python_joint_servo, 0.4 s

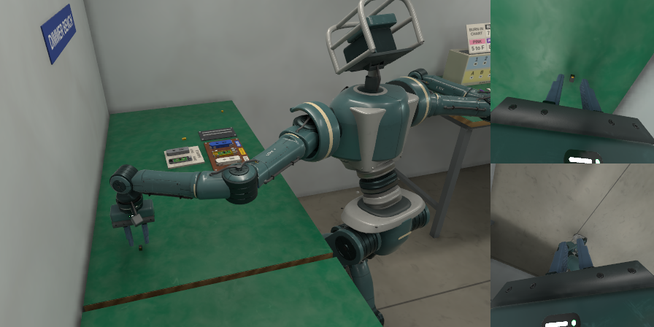R joints 100 127 -91 137 -89 99 69, 179 -457 885, 0 -1 -100, -86 -51 0, 19. L joints 100 113 -98 65 -93 89 115, 142 756 843, 1 -1 -100, 31 95 0, 32. Torso joints 301. Base. Camera -718 905 1560, 74 -44 -50, -52 -85 -2
right.servo_j([1.740, 2.209, -1.590, 2.387, -1.560, 1.723, 1.211])
right.gripper.move(0.019)
left.servo_j([1.737, 1.965, -1.709, 1.134, -1.623, 1.554, 1.999])
left.gripper.move(0.032)
torso.move(0.301)
base.move(0.000, 0.000, 0.000)

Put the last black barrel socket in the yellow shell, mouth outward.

right.servo_j([1.740, 2.209, -1.590, 2.388, -1.561, 1.723, 1.211])
left.servo_j([1.735, 1.958, -1.718, 1.128, -1.620, 1.547, 1.999])
left.gripper.move(0.019)
